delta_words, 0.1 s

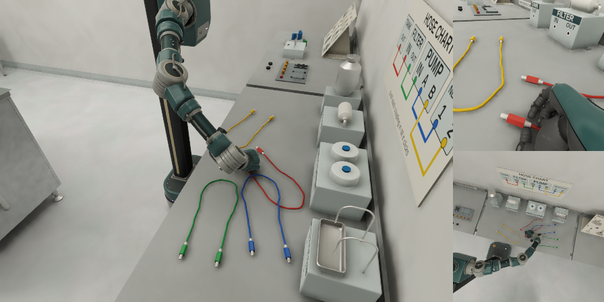R 45 691 755, -24 85 46, 88 -1 47, 7, tips 18 31 106, 18 63 108, 6 43 74, -10 40 66, -22 39 60. Base. Camera 687, -1 64 77, 100 2 0

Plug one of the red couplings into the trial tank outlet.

R left 1 down 2 tipaway 0 close 5t500502500i500495500m500500500r500500500l500500500
